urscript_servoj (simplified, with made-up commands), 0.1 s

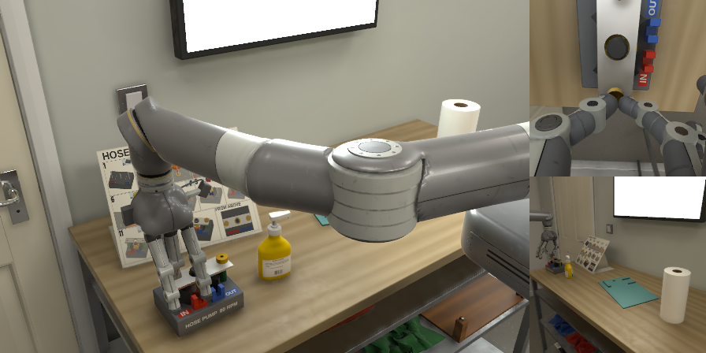R joints -90 90 -86 71 55 105 159, 452 557 955, 0 -1 -100, -99 -14 0, 0, tips 0 -13 176, 30 94 177, 0 10 178, -30 95 177. Torso joints 872. Base. Camera -308 716 1535, 80 -38 -46, -44 -90 -1
servoj([-1.5784, 1.5705, -1.5067, 1.2313, 0.9684, 1.8287, 2.7708])
rq_move(255)
set_thumb([0.000, -0.013, 0.176])
set_index([0.030, 0.094, 0.177])
set_middle([0.000, 0.010, 0.178])
set_ring([-0.030, 0.095, 0.177])
set_torso([0.872])
set_base([0.000, 0.000, 0.0000])

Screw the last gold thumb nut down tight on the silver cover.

servoj([-1.5810, 1.5636, -1.5021, 1.2362, 0.9621, 1.8254, 2.7444])
set_thumb([0.000, 0.001, 0.170])
set_index([0.030, 0.095, 0.176])
set_middle([0.000, -0.009, 0.168])
set_ring([-0.030, 0.095, 0.176])
set_base([0.000, 0.000, -0.0003])
